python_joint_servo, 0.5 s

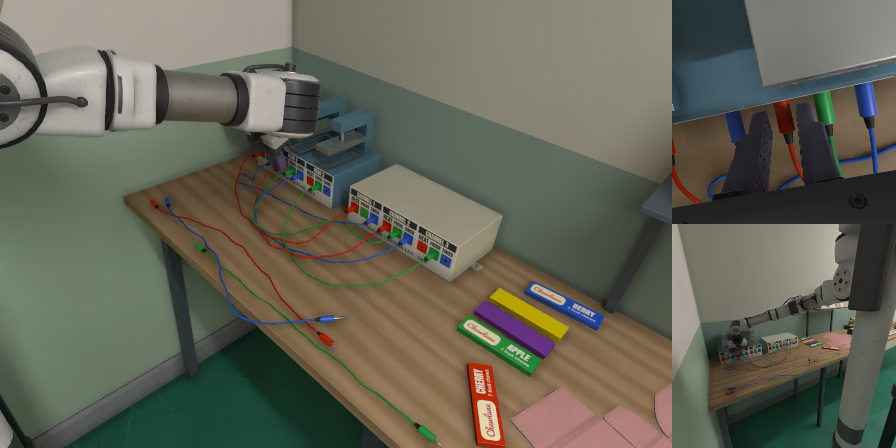R joints 13 77 -104 78 58 -68 76, 827 264 54, 36 0 -93, -1 -100 -1, 20. Torso joints 680. Base. Camera 152 -550 631, 61 55 -58, 70 -71 6
arm.servo_j([0.223, 1.339, -1.807, 1.363, 1.016, -1.180, 1.325])
arm.gripper.move(0.020)
torso.move(0.680)
base.move(0.000, 0.000, 0.000)

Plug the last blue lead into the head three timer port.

arm.servo_j([0.252, 1.368, -1.796, 1.449, 1.024, -1.216, 1.335])
arm.gripper.move(0.017)
